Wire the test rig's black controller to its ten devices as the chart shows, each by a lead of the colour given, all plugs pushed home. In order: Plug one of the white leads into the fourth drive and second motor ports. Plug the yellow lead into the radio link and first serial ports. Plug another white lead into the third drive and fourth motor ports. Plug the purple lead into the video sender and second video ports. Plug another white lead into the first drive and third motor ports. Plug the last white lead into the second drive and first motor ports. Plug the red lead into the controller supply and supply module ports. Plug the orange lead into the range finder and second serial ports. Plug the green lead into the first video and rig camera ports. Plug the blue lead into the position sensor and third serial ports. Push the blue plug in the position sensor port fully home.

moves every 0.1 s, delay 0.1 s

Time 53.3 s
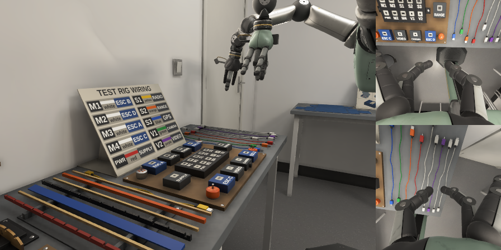C512 R552518567482598511520492598017t500479644i523603629m500514645r477603629e639427566 L563502467499600500554500584024t500522645i523397629m500480646r477397629e580414394

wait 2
R502499500
hold
R503498500 L503499500
R504498500
L503498501
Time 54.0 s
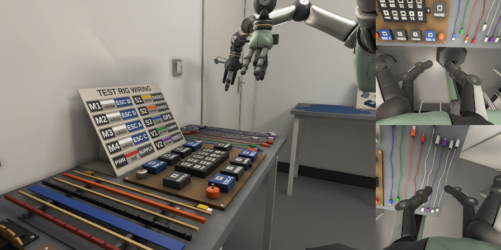C512 R552518567481598511519492598024t500478645i523602629m500520647r477602629e639426566 L563502467499600500554500584023t500522645i523397629m500480646r477397629e580414394

hold
hold
B500500499
B504500491
B511501475
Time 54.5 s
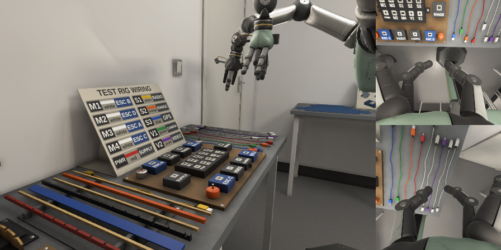C512 R553518567481598512519492598024t500478645i523602629m500520647r477602629e639426567 L563502467499600500554500584023t500522645i523397629m500480646r477397629e580414395

B518501458
B524500445
B527500437
B528500435
B526500438
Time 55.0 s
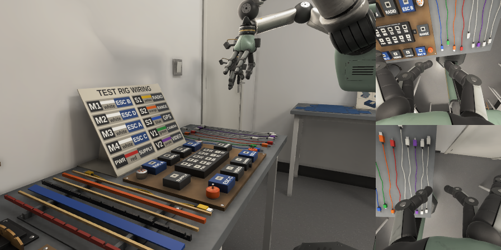C512 R564518597484598515537492593024t500478645i523602629m500520647r477602629e648426578 L556502497500600500569500572023t500521645i523397629m500480646r477397629e561414419

B522501447
B516501460
B510500476
hold
hold
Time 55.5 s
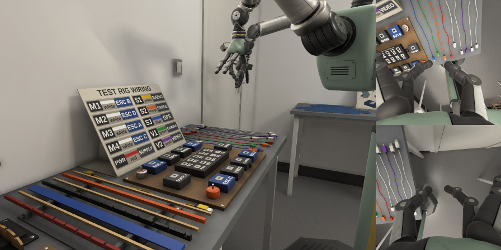C512 R578518619486598517551492586024t500478645i523602629m500520647r477602629e660426590 L555502521500600500579500561023t500521645i523397629m500480646r477397629e546414447

hold
hold
hold
hold
hold
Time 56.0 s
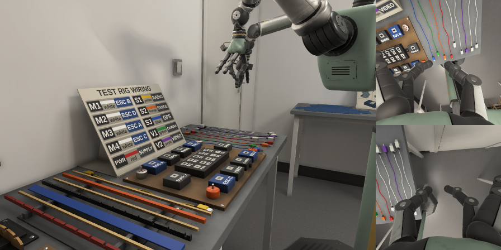C512 R577518619486598517551492586024t500478645i523602629m500520647r477602629e659426589 L554502521500600501579500561023t500521645i523397629m500480646r477397629e546414447

hold
hold
hold
hold
L501499500
L501498499501499499500
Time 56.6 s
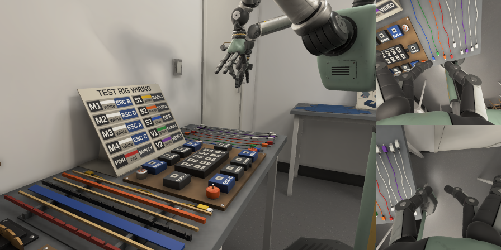C512 R578518619486598517551492586024t500478645i523602629m500520647r477602629e659426589 L555502520500600501579500561023t500521645i523397629m500480646r477397629e546414447

L501498497502498498500
L501497495502498497500e499503491
L502496495502498497500e500502489
L502496495504497496500e500505486
L502496495504497495500e499508483
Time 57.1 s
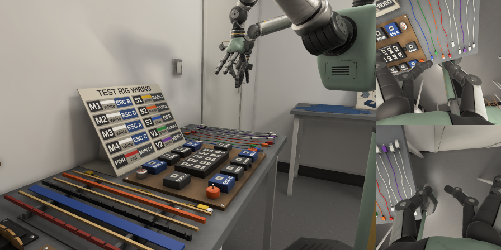C512 R577518618486598517550492586024t500478645i523602629m500520647r477602629e659426589 L554501519504600504577494564023t500521645i523397629m500480646r477397629e545416440

L503495494505497494500e498510481
L504495494506497493500e498512478
L506495494506497491500e498515477
L508495494507497490500e498518476
L509495496508498490500e497521475
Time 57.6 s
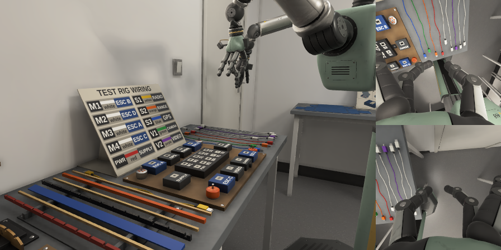C512 R578518619486598517551492586024t500478645i523602629m500520647r477602629e659426589 L556499516516598514572479567023t500521645i523397629m500480646r477397629e545422430

L511494497509499489500e497524475
L514493498510499487500e498528476
L517492499511500486500e497533477
L520492501511502486500e495536480
L523490503512504485500e495538484
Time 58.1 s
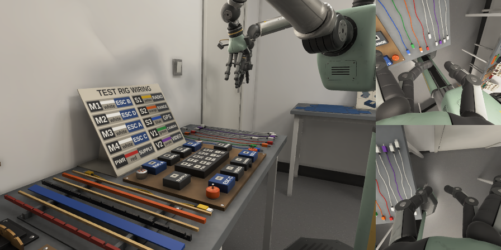C512 R578518619486598517551492586024t500478645i523602629m500520647r477602629e659426589 L562496515537588531562452562023t500521645i523397629m500480646r477397629e543437415

L526488504513506484500e495541488
L528485505514507484500e495544492
L531483505514509484500e494545498
L533482505512510484500
L528486506504505482500e491540511
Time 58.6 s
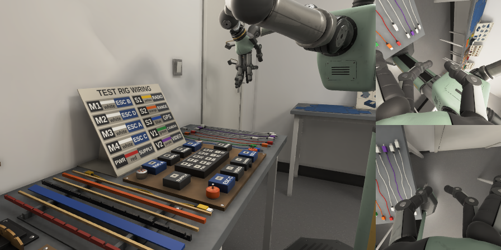C512 R578518619486598517551492586024t500478645i523602629m500520647r477602629e659426589 L576488518564564544549423540023t500521645i523397629m500480646r477397629e540461409

L517494507491495479500e492535513
L510498509480489477500e491527516
L507503509474487477500e492520515
L509504509472488479500e491517517
L511504510470490480500e491516522
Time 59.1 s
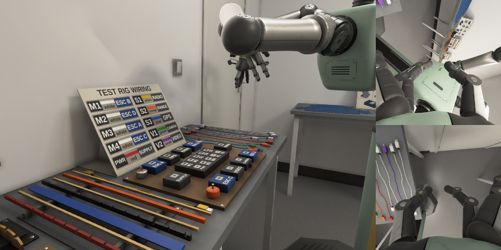C512 R577518619486598517551492586024t500478645i523602629m500520647r477602629e659426589 L585485522580543541513420559023t500521645i523397629m500480646r477397629e536477416

L513504511468491481500e489514526
L515505512467492483500e489511528
L516506512466493485500e489507529
L517507511465494487500e489502530
L518508510464495489500e489499532
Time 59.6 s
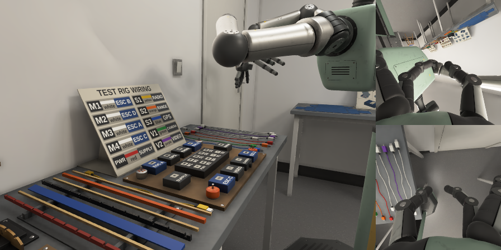C512 R578518619486598517551492586024t500478645i523602629m500520647r477602629e659426589 L592488528588536531480470593023t500521645i523397629m500480646r477397629e531484429

L518508510464495492500e491496532
L518509509463495495500e492493533
L518510508462494497500e492488532
L517511506462493500500e494487531
L514512505463493502500e495483530
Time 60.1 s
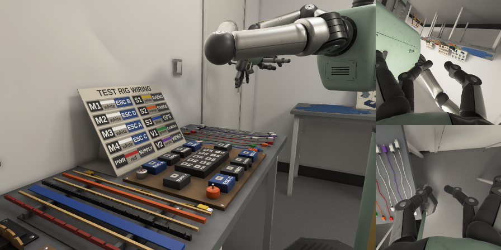C512 R578518619486598517551492586024t500478645i523602629m500520647r477602629e659426589 L601494533591539513471539587023t500521645i523397629m500480646r477397629e526481446

L511513504464492504500e497481528
L509515503464490507500e498478526
L506515502465489509500e499477525
L503515501467488509500e500478522
L500515500468487510500e503476520
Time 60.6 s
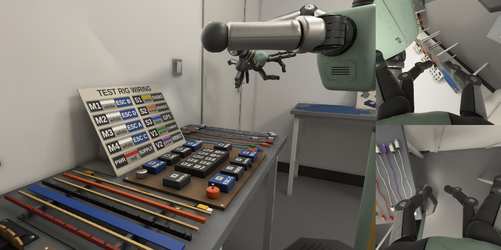C512 R578518619486598517551492586024t500478645i523602629m500520647r477602629e659426589 L606502535586551498454580538023t500521645i523397629m500480646r477397629e525470460

L498515499469487512500e502475520
L495513499471486513500e504474518
L493512499474485513500e505476515
L491512498476485513500e505477513
L490511497477485514500e506475513
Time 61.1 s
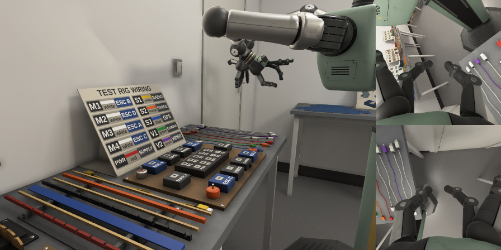C512 R578518619486598517551492586024t500478645i523602629m500520647r477602629e659426589 L602511535575565486434570472023t500521645i523397629m500480646r477397629e527455470

L488509497479485514500e507477512
L487507498481485513500e506479509
L487506498484486512500e507479508
L488505497486487511500e507480506
L488504497487487511500e507482506
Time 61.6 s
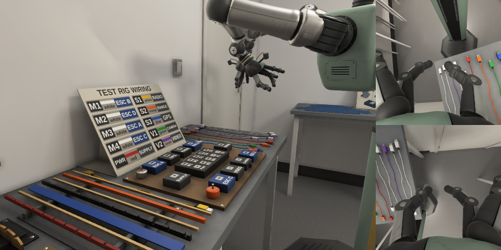C512 R578518619486598517551492586024t500478645i523602629m500520647r477602629e659426589 L594516534563575480435537433023t500521645i523397629m500480646r477397629e530443473

L489503497489488510500e507485506
L490502497490490509500e506487506
L491502498492491507500e505489505
L492501498494493506500e505490504
L494500498496495505500e504493504
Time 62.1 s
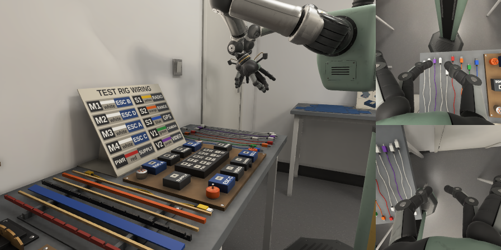C512 R578518619486598517551492586024t500478645i523602629m500520647r477602629e659426589 L588518532556580477446515417023t500521645i523397629m500480646r477397629e533438474

L497500498497496504500e503496504
L499500499498497502500
hold
hold
R497511501502499505500 L503509507499500498500
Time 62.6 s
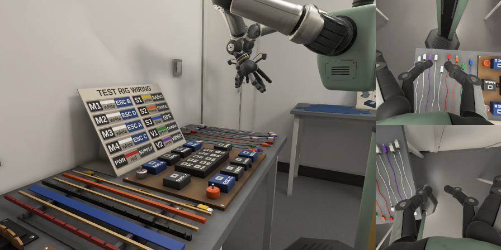C512 R578518619486598517551492586024t500478645i523602629m500520647r477602629e659426589 L586518532553582477451508413023t500521645i523397629m500480646r477397629e533436475

R492523503505499509500 L505520514497501495500
R489534506507498513500 L506529521496501493500
R486540507509498516500 L507534525496500492500
R484544506509498518500e510539526 L507537526495500492500e509526543
R483544505509497519500e512552529 L507539526495500491500e514527546
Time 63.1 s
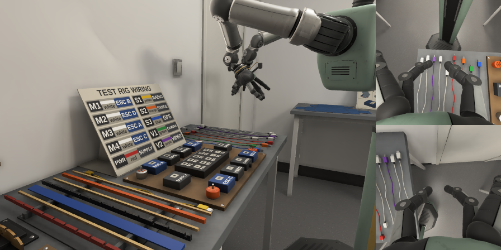C512 R572531621469591526550492586024t500478645i523602629m500520647r477603629e662433596 L588530540561575472451507413023t500521645i523397629m500480646r477397629e534444488

R484544506510497519500e509552523 L508540527495500491500
R485542506510498518500e505548515 L508539527495500491500
R487535504508498516500e504547512 L507538524496500491500
R491527503506499512500e504540508 L506538521497500492500
R495515502504499508500 L505535517497500495500
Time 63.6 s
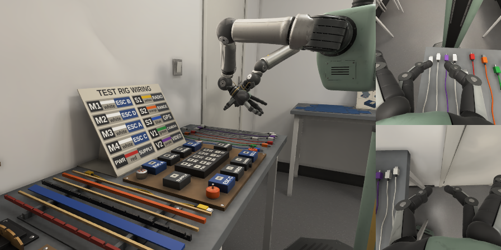C512 R562554625442572538548493587024t500478645i523602629m500520647r477602629e666458607 L592551555572559464451507413023t500521645i523397629m500480646r477397629e545460512

L504530512498500497500
R501499499 L503523505500500498500
L502517501
L500509499
L500502499500500500500
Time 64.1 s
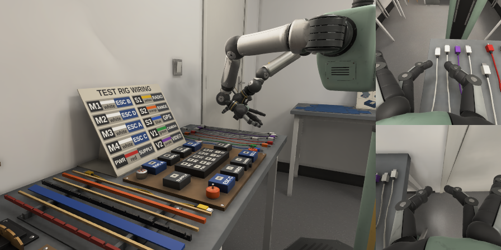C512 R561558625437567540548493588024t500478645i523602629m500520647r477602629e668464608 L594566560576553462451507413023t500521645i523397629m500480646r477397629e554474523

hold
L502499499
hold
hold
hold
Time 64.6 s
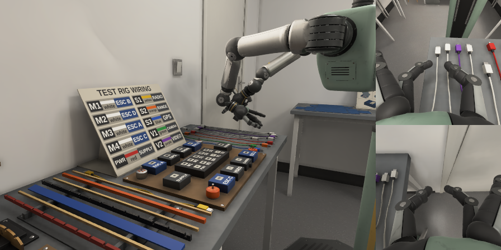C512 R561558625437567540548493588024t500478645i523602629m500520647r477602629e668464608 L594567561576553462451507413023t500521645i523397629m500480646r477397629e555475523

hold
hold
R499499499 L500499498
hold
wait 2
L512504495
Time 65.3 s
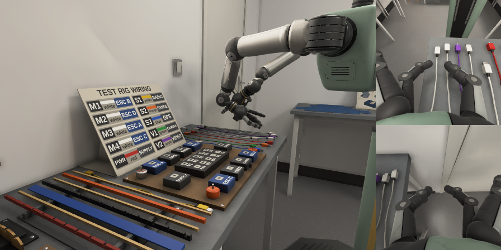C512 R560558625437567540548493588024t500478645i523602629m500520647r477602629e667464608 L593567560576553462451507413023t500521645i523397629m500480646r477397629e555475523

L524508491
L529510488
L527509489
L518509493
L508508497
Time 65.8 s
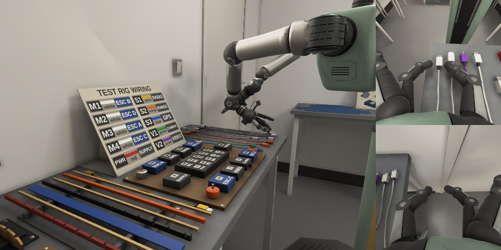C512 R560558625437567540548493588024t500478645i523602629m500520647r477602629e667464608 L606572556576553462451507413023t500521645i523397629m500480646r477397629e552480520

L503504500
L502501501
hold
L500501498
L500502497
